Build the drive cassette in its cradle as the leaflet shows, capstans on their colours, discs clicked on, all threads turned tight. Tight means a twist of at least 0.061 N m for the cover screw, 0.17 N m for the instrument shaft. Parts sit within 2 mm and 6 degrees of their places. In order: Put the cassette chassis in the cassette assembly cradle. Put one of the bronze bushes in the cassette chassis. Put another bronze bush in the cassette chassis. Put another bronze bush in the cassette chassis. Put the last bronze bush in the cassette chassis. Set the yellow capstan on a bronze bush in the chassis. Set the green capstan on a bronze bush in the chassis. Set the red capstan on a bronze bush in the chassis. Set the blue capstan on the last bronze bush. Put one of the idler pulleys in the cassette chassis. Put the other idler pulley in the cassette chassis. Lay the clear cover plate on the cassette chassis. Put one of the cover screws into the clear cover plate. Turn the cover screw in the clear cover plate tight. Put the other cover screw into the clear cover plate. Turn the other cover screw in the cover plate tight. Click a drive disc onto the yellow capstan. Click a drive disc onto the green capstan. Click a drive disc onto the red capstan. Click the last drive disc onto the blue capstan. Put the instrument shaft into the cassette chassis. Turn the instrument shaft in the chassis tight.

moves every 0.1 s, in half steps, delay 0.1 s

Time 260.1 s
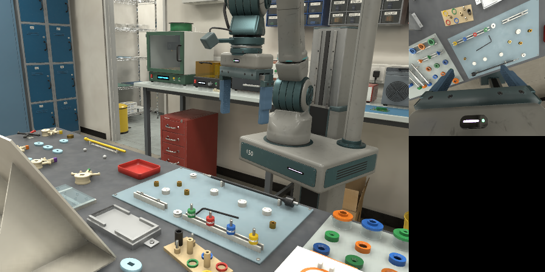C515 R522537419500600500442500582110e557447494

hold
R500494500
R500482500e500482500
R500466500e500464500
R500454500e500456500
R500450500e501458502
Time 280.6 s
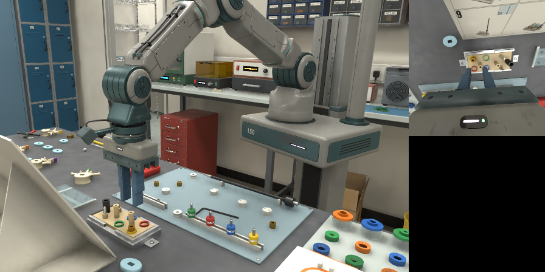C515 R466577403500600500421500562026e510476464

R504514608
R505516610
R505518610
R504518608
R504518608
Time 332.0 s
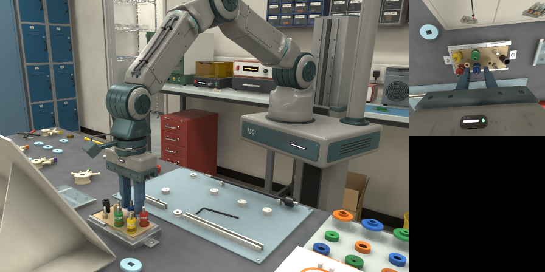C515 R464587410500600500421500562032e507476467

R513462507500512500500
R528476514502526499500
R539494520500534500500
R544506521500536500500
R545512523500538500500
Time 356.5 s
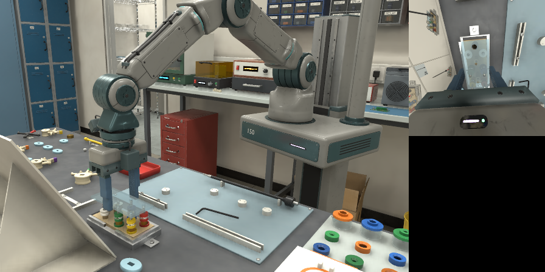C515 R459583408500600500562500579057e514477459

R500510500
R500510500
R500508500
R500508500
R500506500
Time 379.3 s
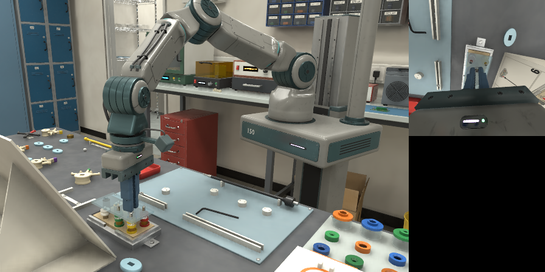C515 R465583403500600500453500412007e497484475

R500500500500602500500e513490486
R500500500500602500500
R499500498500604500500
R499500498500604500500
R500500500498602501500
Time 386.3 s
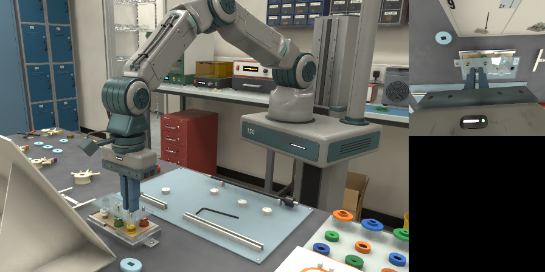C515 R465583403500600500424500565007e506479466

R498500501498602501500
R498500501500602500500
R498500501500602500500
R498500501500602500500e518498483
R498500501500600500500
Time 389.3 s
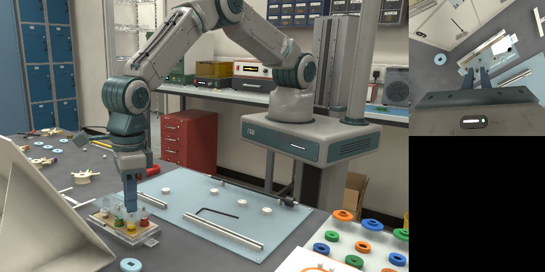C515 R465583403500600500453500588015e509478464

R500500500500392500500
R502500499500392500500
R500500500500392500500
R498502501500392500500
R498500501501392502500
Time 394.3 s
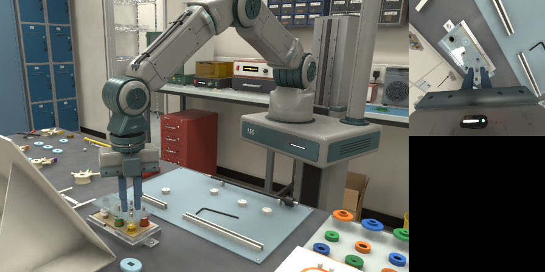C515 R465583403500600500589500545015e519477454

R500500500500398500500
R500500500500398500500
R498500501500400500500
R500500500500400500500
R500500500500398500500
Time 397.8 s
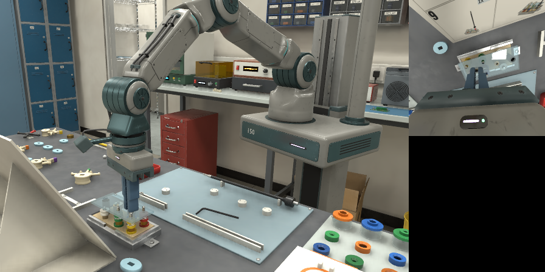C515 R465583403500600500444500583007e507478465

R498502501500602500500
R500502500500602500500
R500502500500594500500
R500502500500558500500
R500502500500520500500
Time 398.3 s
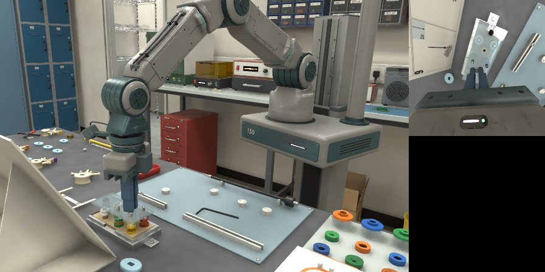C515 R465583403500600500530500595007e513477460

hold
R500502500500500500500
hold
R500502500500506500500
R500502500500542500500
R500502500500582500500
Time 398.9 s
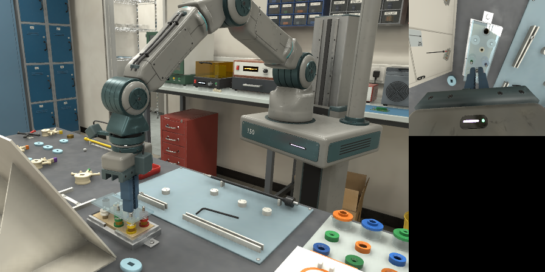C515 R465583403500600500540500592006e514477459

R502502499500600500500
R502502499498604501500
R500502500498604501500e518500483
R500502500500604500500
R500502500500604500500
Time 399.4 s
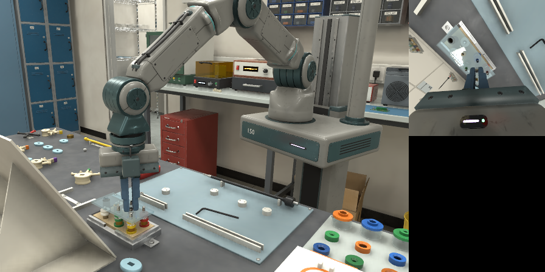C515 R465583403500600500598500522007e519477454

R502502499500596500500
R500502500500560500500
R500502500500522500500
hold
hold
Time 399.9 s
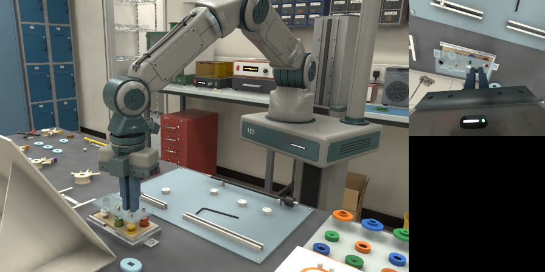C515 R465583403500600500594500466007e523478450

R500502500500498500510
hold
hold
hold
R500500500500494500500
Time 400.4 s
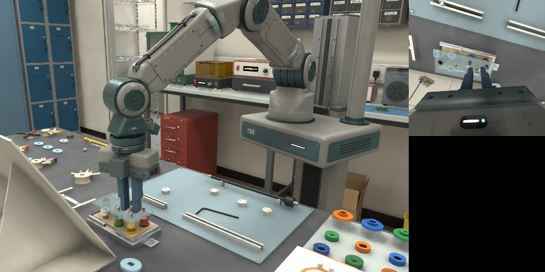C515 R465584403500600500594500467017e523478450

R500500500500458500500
R500500500500420500500
R498498501500402500500
R500498500500400500500
R500500500500400500500
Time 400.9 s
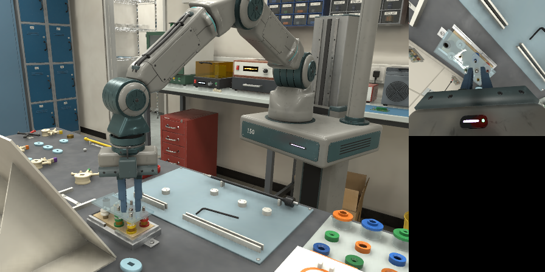C515 R465584403500600500597500526017e520478453

R500500500500400500500
R498500501500400500500e473500525
R498500501500400500500
R498500501500400500500
R500500500500400500500
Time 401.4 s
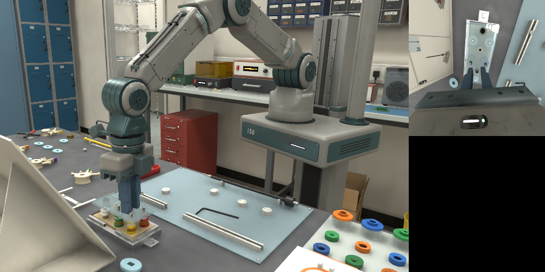C515 R465584403500600500535500594017e514477459

R501500502500400500500
R501500502500400500500
R500500500502400499500
R500502500503400501500
R500500500500400500500
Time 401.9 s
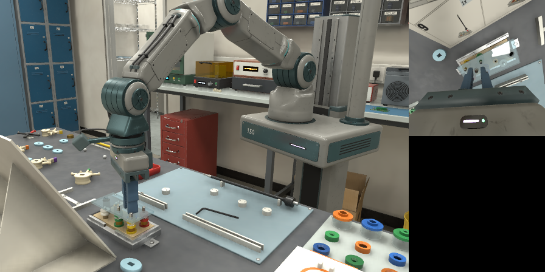C515 R465584403500600500443500583017e508478464

R501500502500400500500
R498500501500402500500e476510523
R500498500500408500500
R498482505500444500500
R500468516500486500500
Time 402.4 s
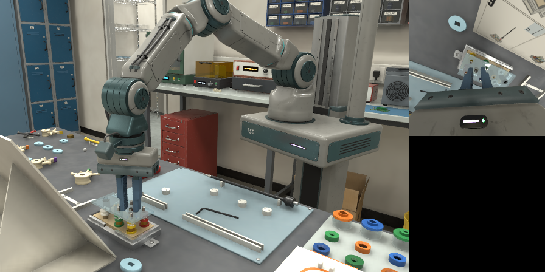C515 R465583403500600500400500508017e502480469

R500474544500516500500
R497490575500530500500
R496504590500536500500
R495512593500538500500
R495516593500536500500
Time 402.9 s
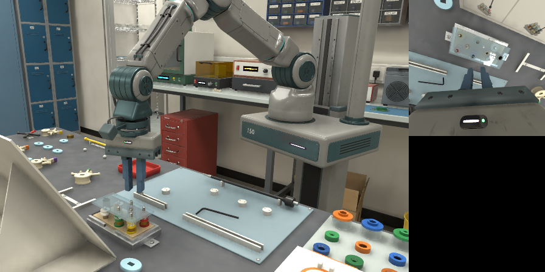C515 R464580420500600500404500528017e503470479

R497516592500536500500
R497516580501536497500
R496516562502534499500
R499514535500526500500
R500510512500516500500
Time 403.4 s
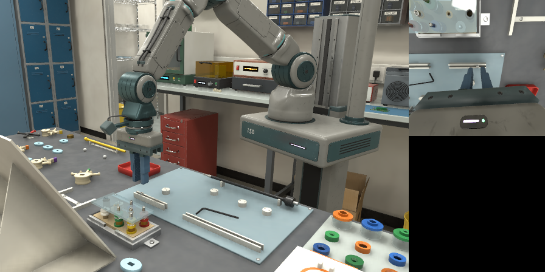C515 R463584441500600500418500558017e503463488

R499506503500508500500
hold
R500500500
hold
hold
hold
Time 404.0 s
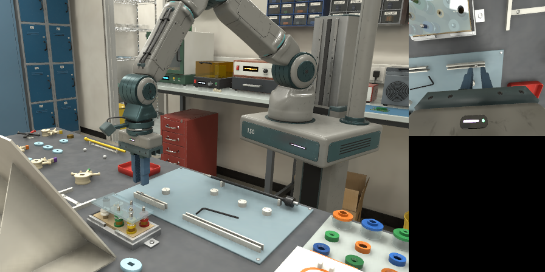C515 R463585441500600500421500562017e503463488

hold
R502514499500500500503
R502530499
R501534497
R501530497
R502518499
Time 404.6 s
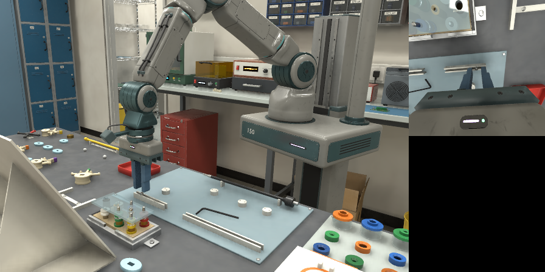C515 R463590441500600500421500562020e502466486

hold
hold
hold
hold
R500500500500500500480
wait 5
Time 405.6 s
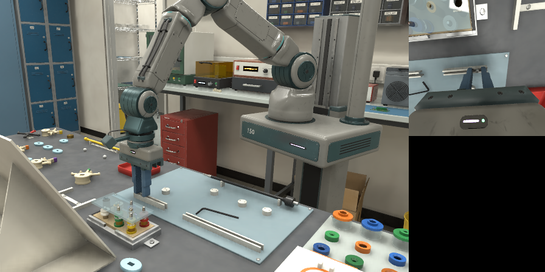C515 R463593441500600500421500562009e501467485

hold
hold
R500488500e499496510
R500468500
R498456492500492500500
R493458476500478500500
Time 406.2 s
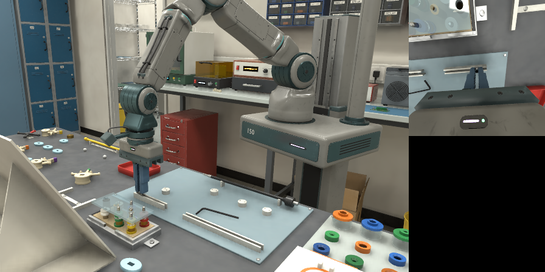C515 R463589441500600500421500562007e502466487

R489468465502468499500
R488480463502464499500
R492486461500464500500
R491486459498464501500
R489486460500464500500
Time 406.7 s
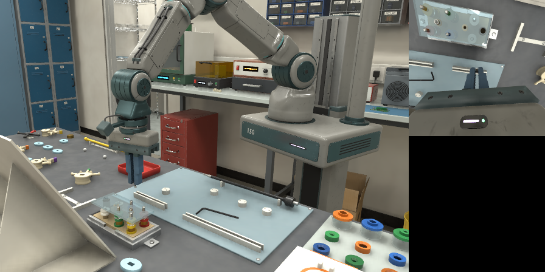C515 R461581432500600500407500537007e501466486

R489486460500464500500
R490488462500464500500
R490488462500464500500
R489488460500466500500
R489486460498466501500
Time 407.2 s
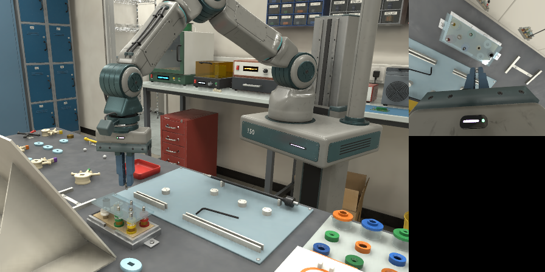C515 R458578421500600500400500503007e499472483

R490488462498464501500
R491490464500464500500
R491500473501466502500
R495512482500466500500
R498516492500470500500
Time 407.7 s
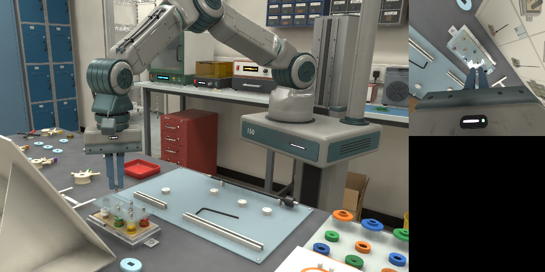C515 R455576411500600500405500470007e498478479

R499516498500480500500
R502510499500488500500
hold
hold
hold
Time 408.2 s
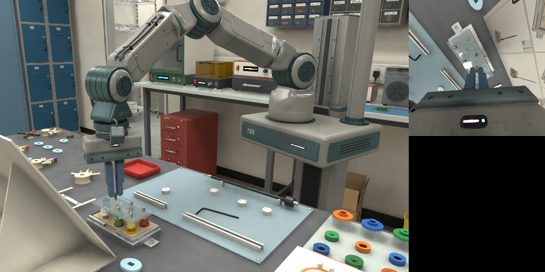C515 R455579410500600500411500454007e497481478

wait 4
R500502500
R501504502
R501506502
R498508501
R500510500
R500510500
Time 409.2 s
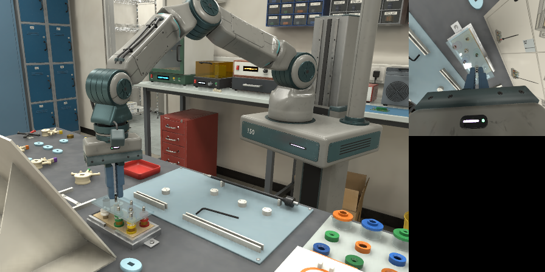C515 R455580411500600500411500454007e496482478

R500510500
R500510500
R500508500
hold
hold
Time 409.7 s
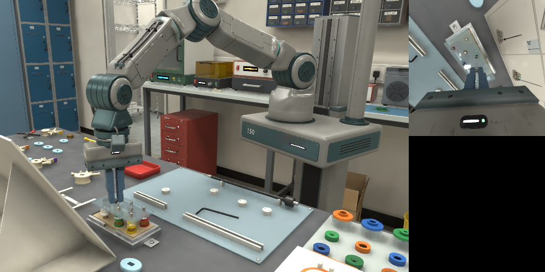C515 R455583411500600500411500454007e496483477

R500502500500544500500
R500502500500590500500
R500502500500606500500e513492486
R500502500500606500500
R500502500498606501500
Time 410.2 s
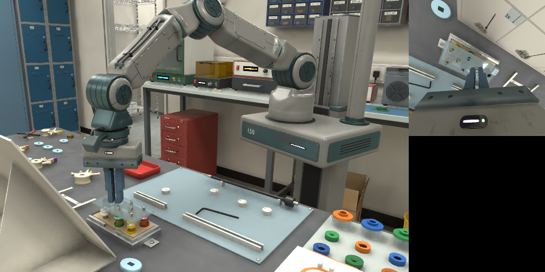C515 R455583411500600500401500516007e498482475

R500502500498606501500
R500502500500606500500
R500502500500606500500
R500502500500606500500
R500502500500606500500
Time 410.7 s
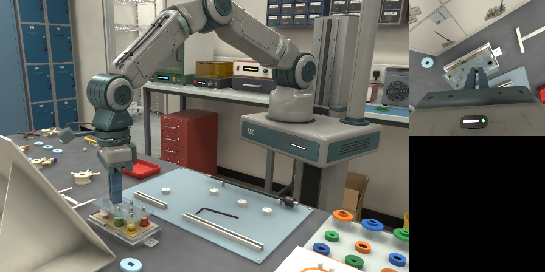C515 R455583411500600500461500592007e503479469

R500502500500604500500
R500502500500604500500
R499502498498606501500
R501502497498606501500
R501502497498606501500e516500484
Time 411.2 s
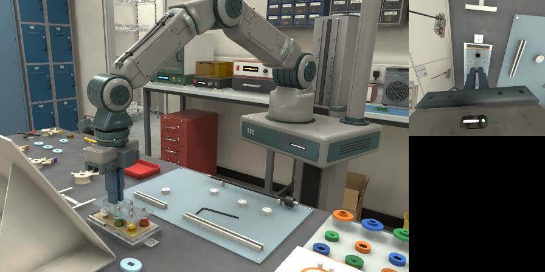C515 R455583411500600500557500582007e509478463

R500502500500606500500
R500502500499606498500
R500502500498606501500
R502502499500606500500
R502502499500598500500
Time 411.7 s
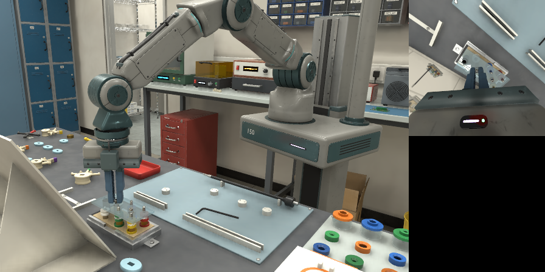C515 R455583411500600500600500495007e514479458

R500502500500560500500
R500502500500522500500
hold
hold
R500500500500454500510
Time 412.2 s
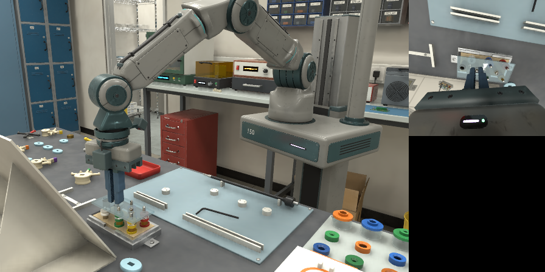C515 R455583411500600500591500459007e517479455

R500498500500410500508
R498496501500398500500
R498494501500398500500
R500496500500396500500
R500498500500396500500
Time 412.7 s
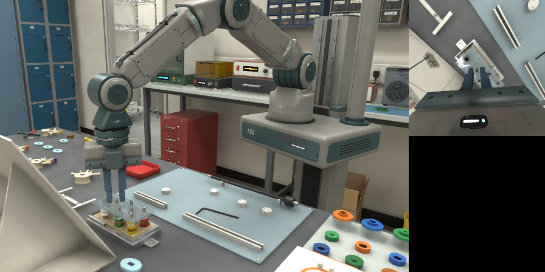C515 R455582411500600500592500538015e513478459

R500500500500396500500
R500500500500396500500e475500525
R500500500500396500500
R498500501500398500500
R500500500500398500500
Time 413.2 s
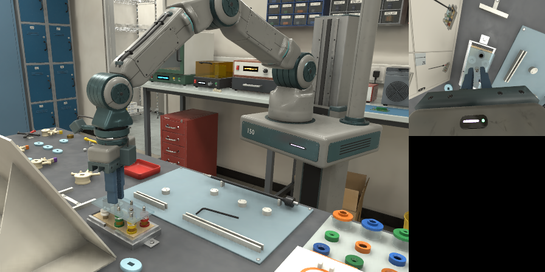C515 R455582411500600500518500598015e508478465

R500500500500396500500
R501500502501396502500
R501500502501396502500
R500500500502396499500
R498500501502398499500e476514523
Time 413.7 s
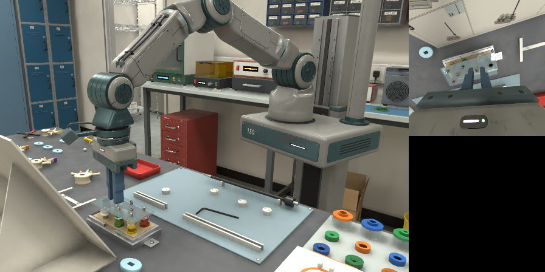C515 R455582411500600500428500569015e503479470

R500502500500398500500
R501500502500396500500
R500500500500396500500
R500502500500396500500
R500502500500396500500
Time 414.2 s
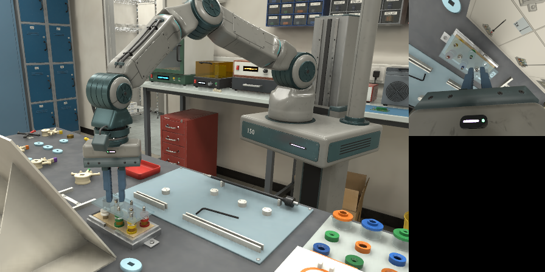C515 R455582411500600500402500478015e497482476

R500500500501396502500
R500500500501398502500
R501502502502398499500e482520521
R500502500502396499500
R498502501500404500500
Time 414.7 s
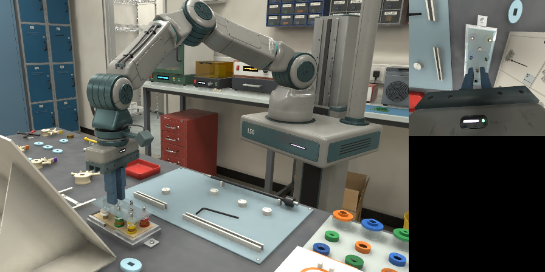C515 R455583411500600500464500407015e493486481

R500500500500440500500
hold
hold
R500500500500500500500
hold
hold
